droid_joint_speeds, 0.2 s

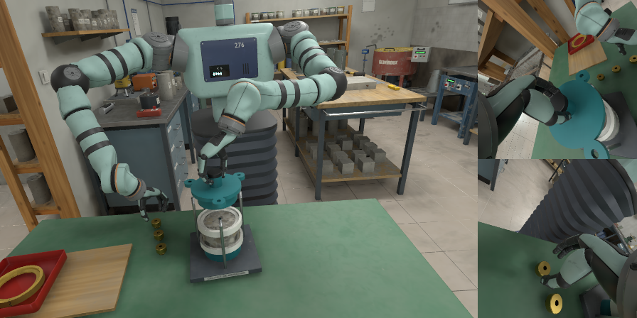R joints 65 62 -115 89 -60 59 34, 299 -304 52, 0 0 -100, -71 70 0, 47, tips 13 9 104, 21 69 105, 5 69 105. L joints 68 18 -62 82 78 -70 34, 470 -109 242, 0 1 -100, -51 86 0, 25, tips 13 -19 105, 20 -57 105, 5 -56 105. Torso joints 426. Base. Camera 1098 -128 574, -90 11 -42, 16 99 -7

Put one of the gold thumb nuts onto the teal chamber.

[-0.01, 0.00, 0.00, -0.01, 0.00, 0.00, 0.00, 0.41, 0.000, 0.000, 0.000, 0.000, 0.000, 0.000, 0.000, 0.000, 0.000, -0.14, -0.07, -0.07, -0.09, -0.18, 0.16, -0.10, 0.88, 0.003, -0.022, -0.010, 0.002, 0.014, -0.001, 0.000, 0.012, -0.003, 0.000, 0.000, 0.000, 0.00]
